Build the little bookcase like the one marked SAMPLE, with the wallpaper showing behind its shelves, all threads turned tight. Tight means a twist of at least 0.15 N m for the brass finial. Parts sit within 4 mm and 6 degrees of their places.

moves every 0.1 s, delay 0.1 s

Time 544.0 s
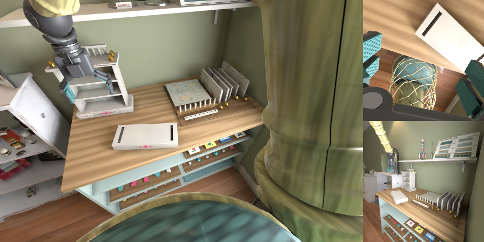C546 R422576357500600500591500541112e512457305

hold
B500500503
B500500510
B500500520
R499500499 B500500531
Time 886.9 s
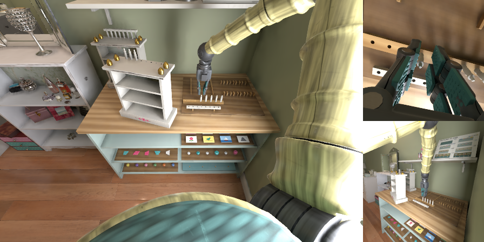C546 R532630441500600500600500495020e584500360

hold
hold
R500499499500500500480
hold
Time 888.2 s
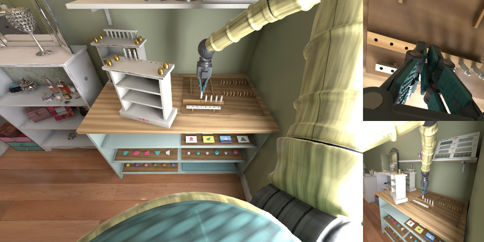C546 R532624441500600501600500495004e586498357

R488477497499501500500
R477474494499503500500
R467467493499504500500
R462461493500504499500e477482492
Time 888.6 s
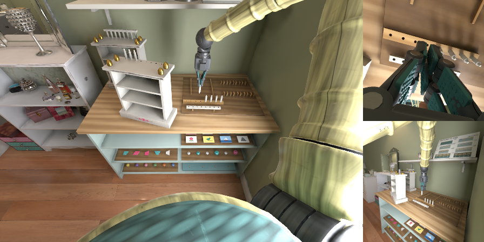C546 R526612439500600500600500493004e584492353

R460459494500505499500e477484492
R461459495500505500500e476484492
R463459497499504501500
R463458498499504501500
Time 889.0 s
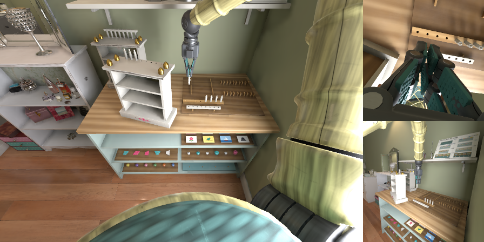C546 R509595437501600500599499486004e573484350

R462458499500504500500
R462458500500504500500e473490494
R462458500500504500500e474492495
R461460500500504500500e472493495
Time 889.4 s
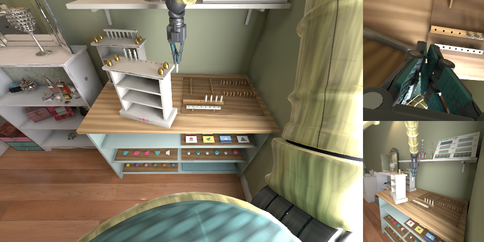C546 R493576437501600499598499480004e562479347

R459462498500504500500e470493495
R455466494500504500500e468494495
R453472490501503500500e467494494
R452481485501503500500e467495492
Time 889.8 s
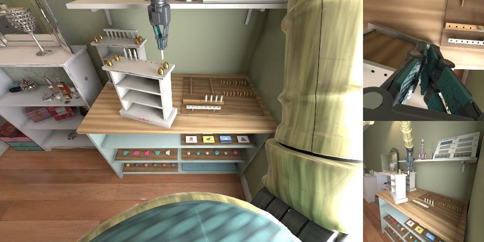C546 R475560436501600499597499474004e549476345

R455488482500503501500e470495492
R464495483500503501500e478497493
R477500488e486498496
R489502493e494499498
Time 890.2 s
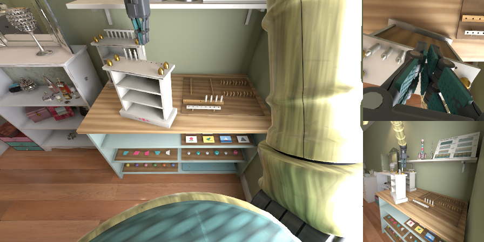C546 R458554430500600500595499470004e536474341

Re499499500
hold
hold
hold
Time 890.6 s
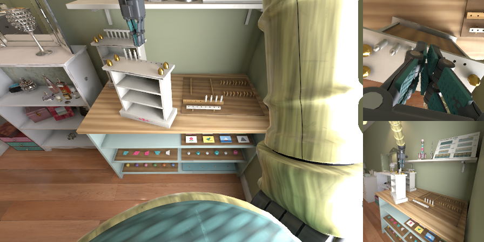C546 R453554427500600500595500469004e534473341

hold
R500505500
R500511500501501500500
R500512500
R500510500
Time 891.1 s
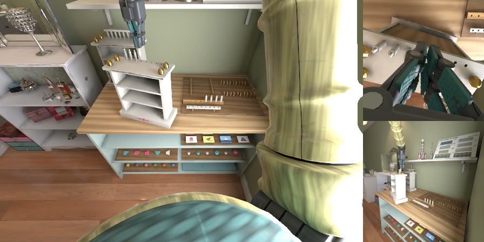C546 R453557427500600500595500469004e534474341

R500508500
R500508500
hold
hold
